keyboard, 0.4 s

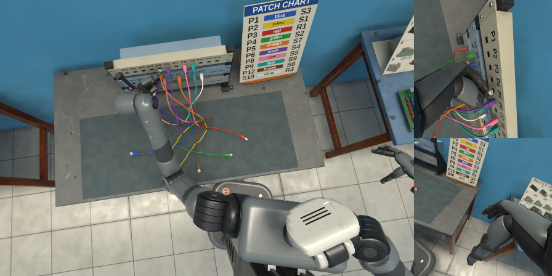R 677 972 101, -30 95 -4, -6 2 100, 96, tips 17 -13 122, 29 106 123, 6 107 125, -18 107 121. L -198 901 450, 63 24 73, 48 -87 -13, 4, tips 19 -36 123, 24 -55 124, 6 -57 125, -14 -43 56. Base. Camera 1196, 0 98 21, 100 0 0

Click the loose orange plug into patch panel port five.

L> a1 w5 k1 x4
